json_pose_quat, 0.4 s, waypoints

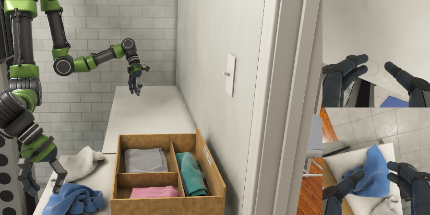R 242 -698 107, 3 0 -100, -99 13 -3, 39, tips 0 -29 146, 12 28 147, -12 27 147. L 481 188 118, 2 -3 -100, 42 -91 4, 29, tips 0 24 145, 12 -23 146, -12 -23 147. Base. Camera 494 -1484 602, 7 94 -32, 100 -7 1
{"right": {"position": [0.242, -0.698, 0.107], "rotation": [0.012, -0.658, 0.753, -0.012], "gripper": 0.039, "thumb": [0.000, -0.029, 0.146], "index": [0.012, 0.028, 0.147], "middle": [-0.012, 0.027, 0.147]}, "left": {"position": [0.481, 0.188, 0.118], "rotation": [0.018, 0.976, 0.215, 0.005], "gripper": 0.029, "thumb": [0.000, 0.024, 0.145], "index": [0.012, -0.023, 0.146], "middle": [-0.012, -0.023, 0.147]}, "base": [0.000, 0.000, 0.000]}

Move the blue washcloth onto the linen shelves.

{"right": {"position": [0.239, -0.705, 0.086], "rotation": [0.013, -0.747, 0.664, -0.012], "gripper": 0.016, "thumb": [0.000, -0.019, 0.143], "index": [0.012, 0.019, 0.145], "middle": [-0.012, 0.019, 0.145]}, "left": {"rotation": [0.019, 0.978, 0.210, 0.004], "gripper": 0.030, "thumb": [0.000, 0.025, 0.146]}}
